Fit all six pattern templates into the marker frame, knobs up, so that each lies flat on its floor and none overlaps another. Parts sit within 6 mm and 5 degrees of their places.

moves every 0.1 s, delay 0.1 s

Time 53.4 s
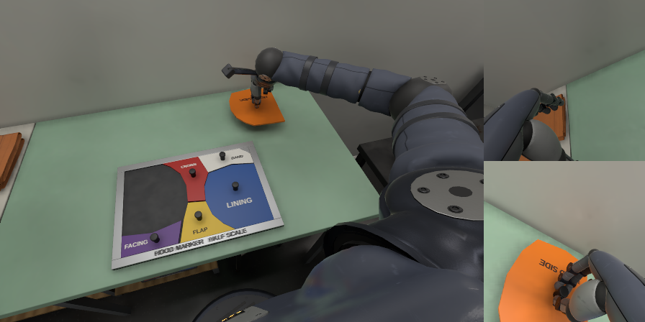C554 R510626401500600500495500600006t516534624i524556626m506556626r490540559l479540554e581572335 L380576323500600500554500416096t515512623i521394624m504394625r487393622l472396602e371559230

Rl500501498
R499498498500499500500l500501498
R493490492501492500500t500511497r500501499e506493499
R487483485501483501500e510489498
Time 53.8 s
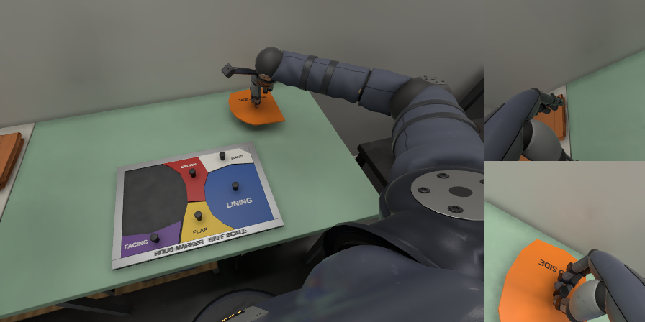C554 R510626401500600500493500600006t516535624i524556626m507556626r490541557l478541552e581572334 L380576323500600500554500416096t515512623i521394624m504394625r487393622l472396602e371559230

R481484477501474501500
R475490470501467501500r499501499
R472495466501462501500
R471498465500460501500
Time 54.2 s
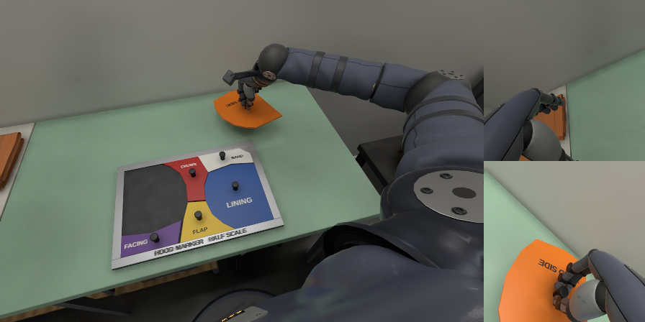C554 R502620392499600501460499592006t515535624i524556626m507556626r490542556l478541551e585568333 L380576323500600500554500416096t515512623i521394624m504394625r487393622l472396602e371558230

R470499464500460501500
R469500464500460501500
R469500464500459502500
R470500465500459502500
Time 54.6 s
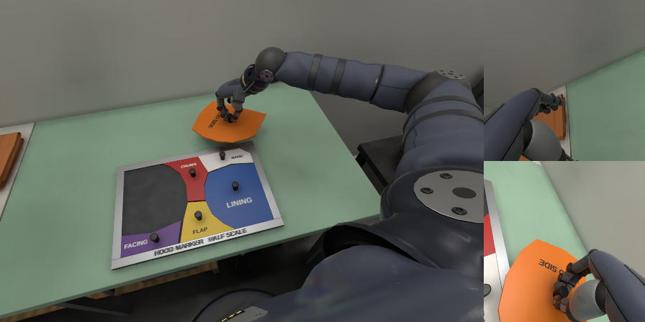C554 R488620375498600501412498547006t515535624i524556626m507556626r490542556l478541551e585568333 L380576323500600500554500416096t515512623i521394624m504394625r487393622l472396602e371558230

R470499465499459502500e478505510
R469499465499459501500
R469499465499459501500
R469500464499460501500
